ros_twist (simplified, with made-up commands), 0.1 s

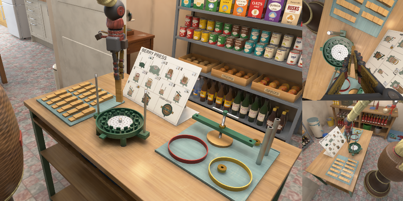R 606 207 241, 2 -1 -100, 65 76 1, 7. Base. Camera 314 -773 678, 37 79 -48, 91 -40 4

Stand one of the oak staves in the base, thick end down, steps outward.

twist: {linear: {x: 0.022, y: -0.160, z: 0.032}, angular: {x: -0.06, y: 0.02, z: -2.09}}
gripper: {position: 0.000}
cmd_vel: {linear: {x: 0.000, y: 0.000}, angular: {z: 0.00}}
